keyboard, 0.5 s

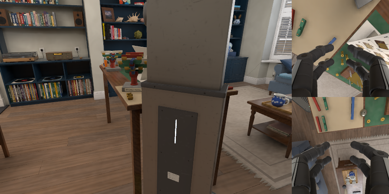R 508 -81 1279, 0 100 -1, -23 1 97, 43, tips 18 -29 147, 18 30 147, -18 29 147, -18 -29 147. L 153 39 1289, 0 100 -1, -84 0 54, 28, tips 18 22 147, 18 -22 147, -18 -22 147, -18 22 147. Base. Camera 1158, 0 33 94, 100 1 0

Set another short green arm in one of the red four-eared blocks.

R> w1 B 58 -1 0.2
